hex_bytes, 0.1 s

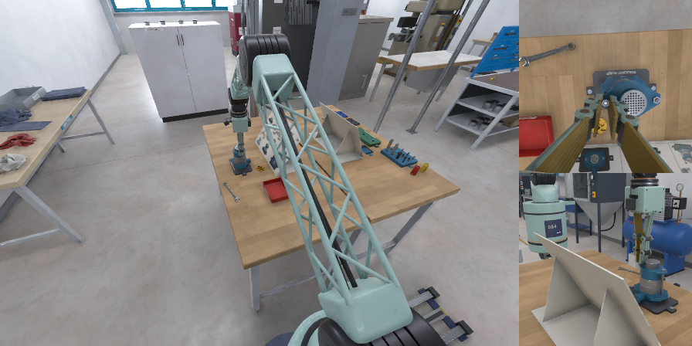R -111 706 992, -1 100 1, -15 -1 99, 13. Camera 858, 0 66 75, 100 0 0

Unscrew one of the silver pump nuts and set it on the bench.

8068008007F680160DF39
